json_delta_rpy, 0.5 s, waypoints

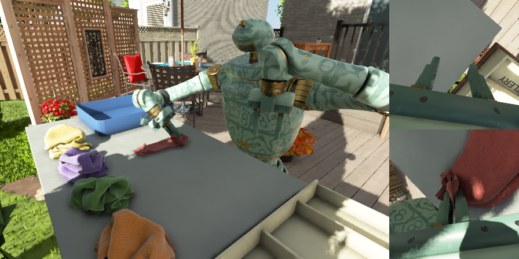R 489 -104 831, -40 55 -73, 42 -60 -68, 6. L 444 288 972, 0 0 -100, -35 94 0, 50. Base. Camera 975 620 1232, -58 -72 -39, -78 62 1

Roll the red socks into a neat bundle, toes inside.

{"right": {"position": {"x": -1.7, "y": 0.2, "z": -1.3}, "rotation": {"roll": -0.1, "pitch": -0.1, "yaw": 0.0}}, "left": {"position": {"x": 0.4, "y": -0.6, "z": 0.1}}, "base": {"forward": 0.0, "left": -0.5, "turn_left": 0.0}}
